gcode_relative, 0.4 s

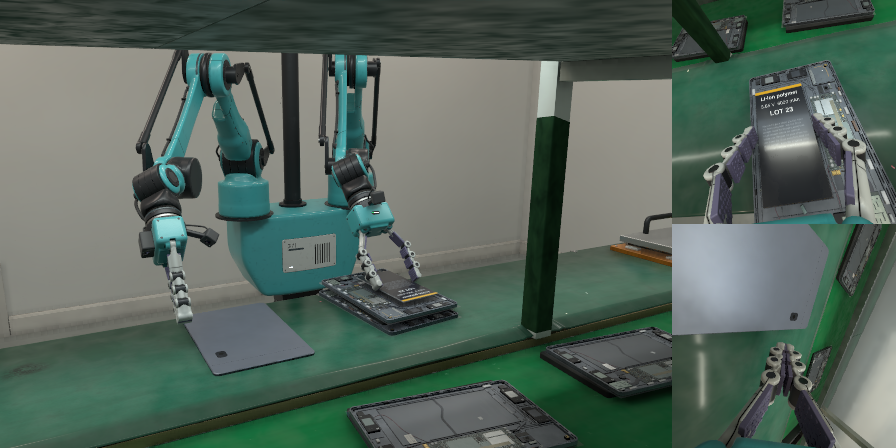R 746 -507 58, 71 0 -71, 71 0 71, 0. L 720 -86 46, 66 5 -75, 7 -100 -1, 81. Camera 1630 -668 403, -87 43 -22, 44 90 0

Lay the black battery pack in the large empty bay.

T1 G91 G1 X0.2 Y0.2 Z0.0
T2 G91 G1 X0.1 Y-0.2 Z-4.8 A0.0 B0.0 C0.0 S72.0
